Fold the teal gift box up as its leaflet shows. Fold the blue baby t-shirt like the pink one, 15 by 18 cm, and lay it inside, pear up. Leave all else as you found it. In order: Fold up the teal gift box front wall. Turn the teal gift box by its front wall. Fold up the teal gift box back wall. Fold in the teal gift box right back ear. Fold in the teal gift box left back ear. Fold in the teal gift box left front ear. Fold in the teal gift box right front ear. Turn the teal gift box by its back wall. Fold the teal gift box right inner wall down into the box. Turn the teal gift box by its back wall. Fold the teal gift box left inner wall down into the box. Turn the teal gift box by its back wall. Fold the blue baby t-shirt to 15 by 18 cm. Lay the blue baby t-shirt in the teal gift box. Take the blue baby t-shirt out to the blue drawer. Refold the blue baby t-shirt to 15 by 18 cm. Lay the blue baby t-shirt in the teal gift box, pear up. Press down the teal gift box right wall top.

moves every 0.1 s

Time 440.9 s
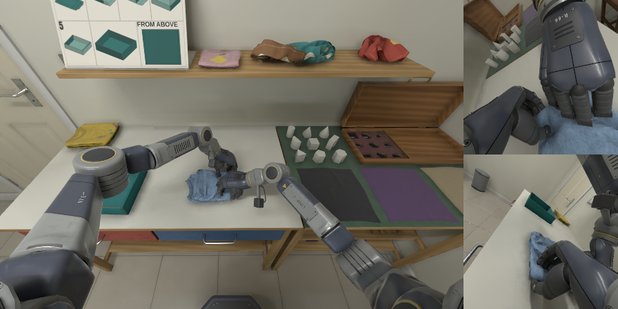C546 R496655344477597506407476526030t515524625i521569625m504569625r487569622l473571609e577621275 L492656371485599496405484472030t515476625i521431625m504432625r487432622l472430610e429577311 E500546

R499504499t500505500i500496500m500495500r500494500l500495500 Lt500494500i500504500m500505500r500506500l500506500
Rt500505500i500496500m500495500r500494500l500495500 Lt500493499i500504500m500505500r500506500l500506500
Rt500505500i500495500m500495500r500494500l500495500 Lt500496499i500504500m500505500r500506500l500506500
Rt500505500i500495500m500495500r500494500l500495500 Lt500498499i500504500m500505500r500506500l500506500
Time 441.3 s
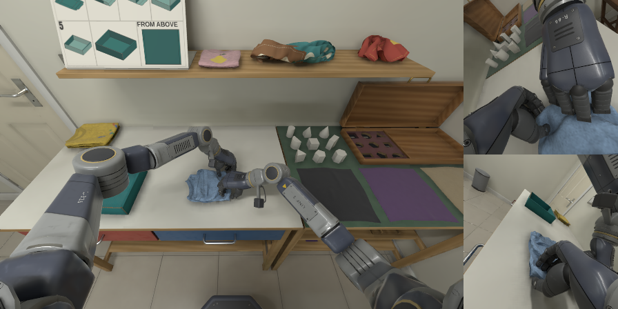C546 R496655344477597506406476526020t515529624i521565625m504564625r487562622l473565609e577621275 L492656371485599496405484472023t515474625i521435625m504437625r487438622l472436610e429577311 E500546

Rt500504500i500495500m500495500r500494500l500495500 Li500504500m500506500r500506500l500506500
Rt500504500i500495500m500495500r500494500l500495500 Li500504500m500506500r500506500l500506500
Rt500505500i500495500m500494500r500494500l500495500 Li500505500m500506500r500506500l500506500
Rt500505500i500494500m500494500r500494499l500495500 Li500505500m500506500r500506499l500506500
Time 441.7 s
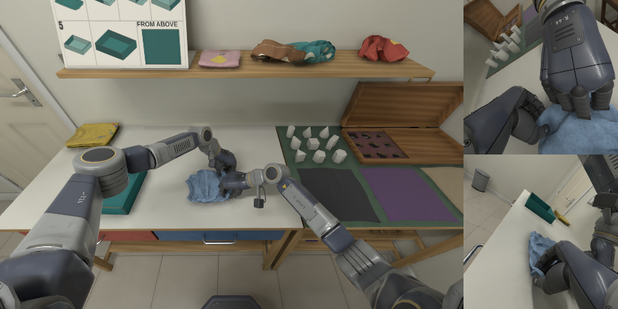C546 R495656344477597506407476526010t515534625i521558626m504558626r487555622l473558609e577621275 L492656371485599496405484472017t514474624i521440625m504444626r487447622l472445610e429577310 E500546

Rt500506500i500494500m500493499r500493499l500495500 Li500505500m500506500r500506499l501506499
Rt500507500i500493500m500492499r500494499l500495500 Li500505500m500506499
Rt500508499i500492498m501497498l500495500 Li500506500m500506499
Rt500505499i500492498l500496500 Li500506500l500501500
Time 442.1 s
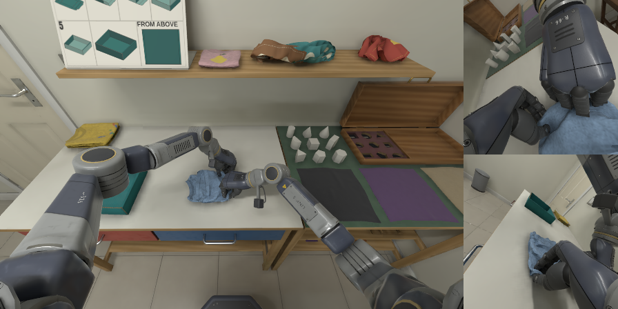C546 R495655344477597507407476526003t515536626i521554626m503554627r487549622l473552609e577621275 L492656371485599496405484472012t514475624i521445626m503450626r487452621l473450609e429577311 E500546

Rt501513496i499493498m501494498r501498500l500497500 Li500507499
Rt502521493i498489496m500492498 Lt501493500i500504499
Rt503527489i498486494m500490496 Lt502484497i499507497m501505498
Rt503527489 Lt502475494i499510496m501507497
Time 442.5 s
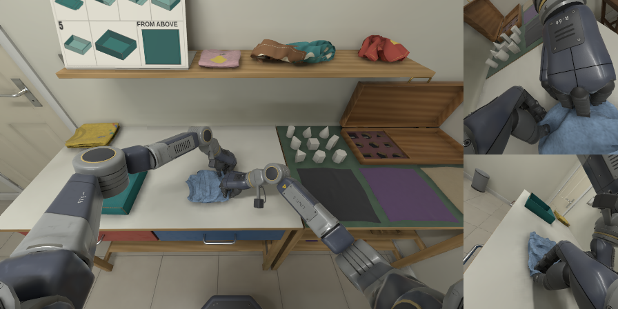C546 R495655344476597507407476526001t514537625i521553626m503554627r487548622l473549609e577621275 L492656371485599496405484472007t514473625i521451625m503452626r487453621l473451609e429577311 E500546

Ri499485494 Lt503473492i499512495m501508496
Lt503473491i499511495
Li498511495
hold
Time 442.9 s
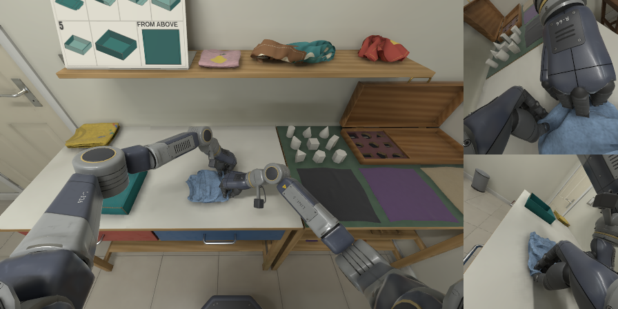C546 R495656344476597507407475526001t514538625i521553626m503554626r487548622l473549609e577621275 L492655371485599496405484472003t514470625i524452625m503452626r487453621l473451609e429577311 E500546

hold
R500498499 L499498499
R500494499 L498493499
R496488499499500498500 L495488499500500498500e493493500
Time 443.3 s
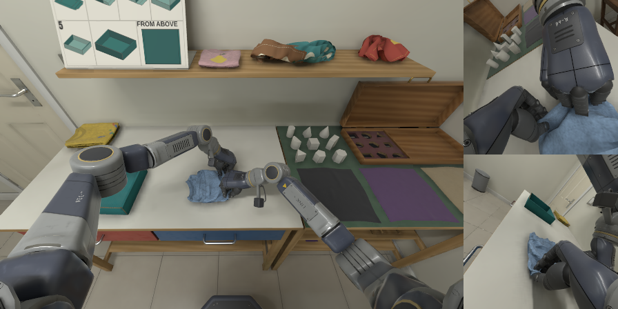C546 R495654344477597506406476526000t514538625i521553626m503553626r487548622l473549609e577621275 L492654370485599496405485472002t515469624i524452625m503452626r487453621l473451609e428577310 E500546

R491482499499501496500 L491482499501500496500e486491498
R486477498499500495500 L486477499502500495500
R484477498499500496500 L483477498501500496500
R489485499 L488485499
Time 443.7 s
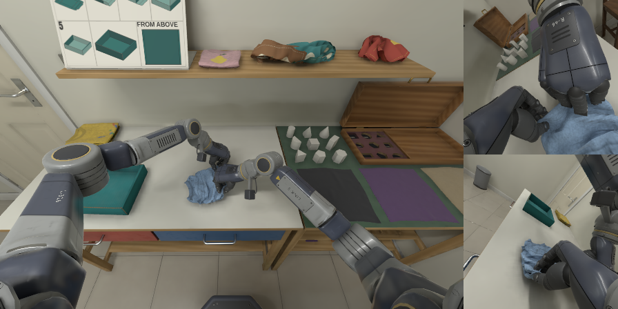C546 R490645344483598505405482527000t514538625i521553626m503553626r487548622l473549609e577617282 L486645370491600498404491472002t515469624i524452625m503452626r487453621l473451609e420573308 E500546

R496495499 L497494499500501499500
R500499499500500500500 L501499499
hold
hold
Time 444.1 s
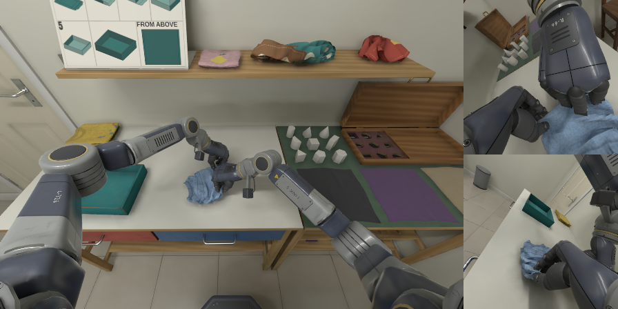C546 R489645344483598504405483527000t514538625i521553626m503553626r487548622l473549609e576616283 L486645370492600498404491473002t515469624i524452625m503452626r487453621l473451609e419573308 E500546

hold
hold
R498492498 L498492498
R496484497500501499500 L496483497501501499500
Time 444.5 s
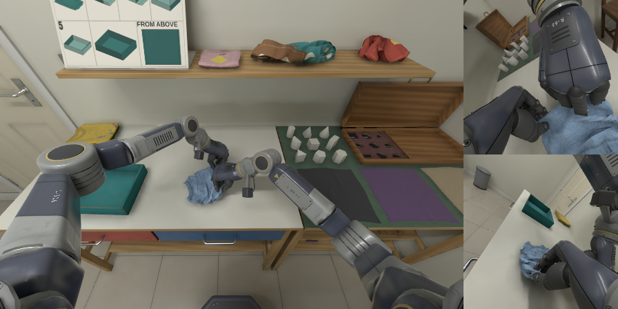C546 R489643343483599505405483527000t514538625i521553626m503553626r487548622l473549609e576615284 L486642370492600498404491473002t515469624i524452625m503452626r487453621l473451609e418572307 E500546

R494480496500502499500 L495479496501502498500
R493480495500502499500 L495479496e493491498
R494479495500502499500 L496478496500501498500e494490499
R495477496 L498477496500502498500e494489498
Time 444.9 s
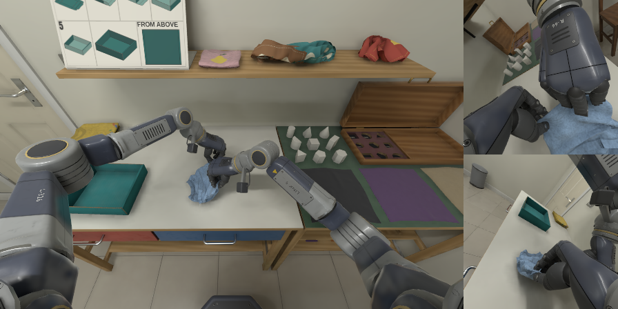C546 R486635342485599505406484530000t514538625i521553626m503553626r487548622l473549609e576612288 L484634369494600499403494475002t515469624i524452625m503452626r487453621l473451609e414568306 E500546

R497477495499502499500 L499476496500502499500
R498476495499502499500 L500475495500502499500
R499475495499502499500 L502475494501502498500
R500475494500502499500 L502475494501503498500
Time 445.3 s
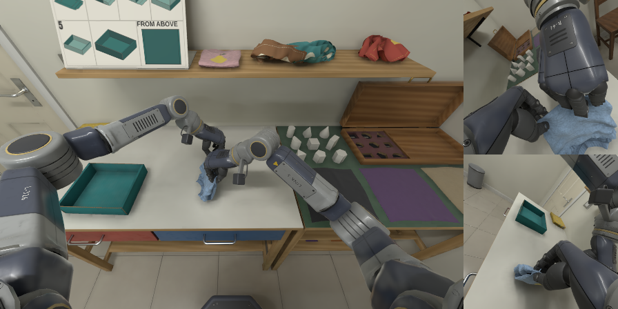C546 R485623340487599504407486533000t514538625i521553626m503553626r487548622l473549609e576608292 L484622367497600500402497478002t515469624i524452625m503452626r487453621l473451609e411563305 E500546

R500475494500502499500 L502475495e499488500
R501475495499502498500e499493507 L503475495500502499500e501487501
R502475495e501485512 L504475495e502489501
R502475495500501499500 L505476496500501499500e503490502
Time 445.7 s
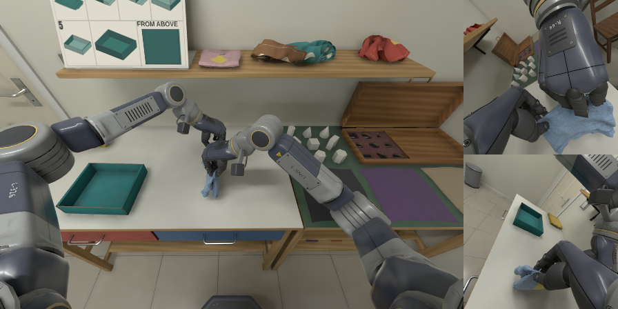C546 R486612338489599504407488535000t514538625i521553626m503553626r487548622l473549609e576603297 L485612365498600500402498481002t515469624i524452625m503452626r487453621l473451609e410558305 E500546

R503476495500501499500 L505476496500501499500e503489501
R504477495 L505477495
R503478496499501500500e495493506 L504478495500501500500
R503477497e488498503 L504477497
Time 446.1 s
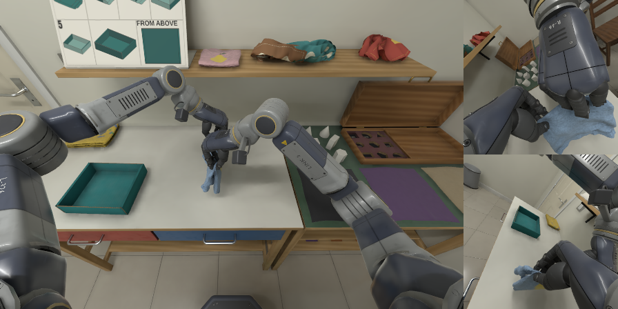C546 R487602337489599504408489537000t514538625i521553626m503553626r487548622l473549609e575598300 L487601364499600500402499482002t515469624i524452625m503452626r487453621l473451609e410553304 E500546

R503480496500501499500e483504502 L504480496500501499500
R503483496e483504503 L504483497
R502489497e490502502 L502489498
hold
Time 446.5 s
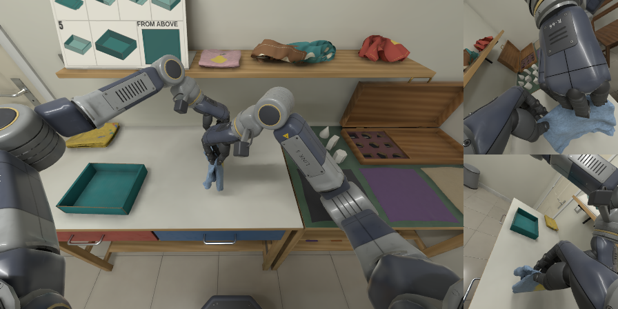C546 R488596336490599504408490537000t514538625i521553626m503553626r487548622l473549609e569599301 L489596363500600500402500483002t515469624i524452625m503452626r487453621l473451609e411549304 E500546

hold
hold
hold
hold
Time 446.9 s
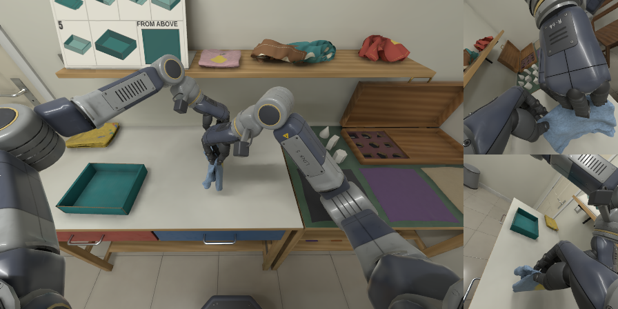C546 R488596336490599504408490537000t514538625i521553626m503553626r487548622l473549609e569599301 L489596363500600500402500483002t515469624i524452625m503452626r487453621l473451609e411549304 E500546

hold
L501499499
hold
hold
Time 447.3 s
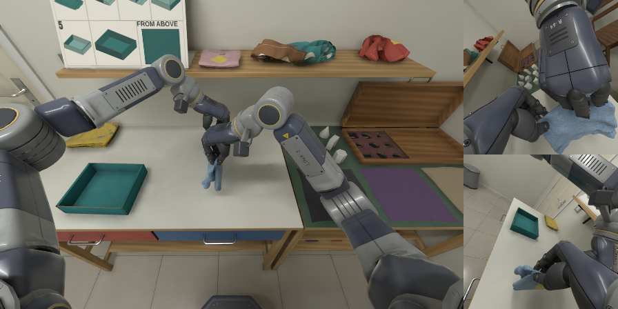C546 R488596336490599504408490537000t514538625i521553626m503553626r487548622l473549609e569599301 L489596363500600500402500483002t515469624i524452625m503452626r487453621l473451609e411549304 E500546

hold
hold
hold
hold
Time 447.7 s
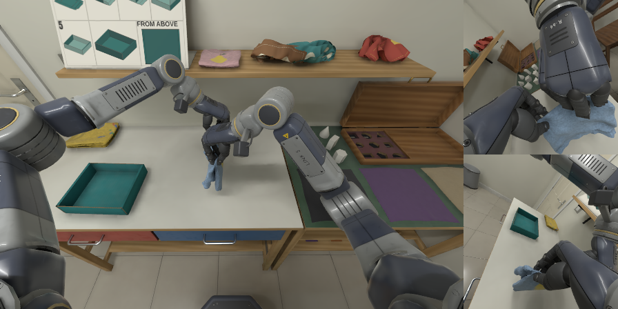C546 R488596336490599504408490537000t514538625i521553626m503553626r487548622l473549609e569599301 L489596363500600500402500483002t515469624i524452625m503452626r487453621l473451609e411549304 E500546

hold
hold
hold
hold
